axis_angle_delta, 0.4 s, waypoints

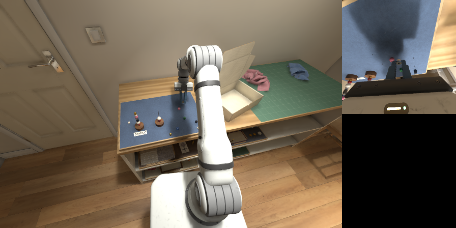R 596 13 850, -50 3 -87, -6 -100 0, 15. Camera 1 143 1456, 63 -6 -77, -9 -100 0

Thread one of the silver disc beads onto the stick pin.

position: -4.3 6.0 5.1; rotation: 0.00 0.07 1.00 5.1; gripper: 0.9
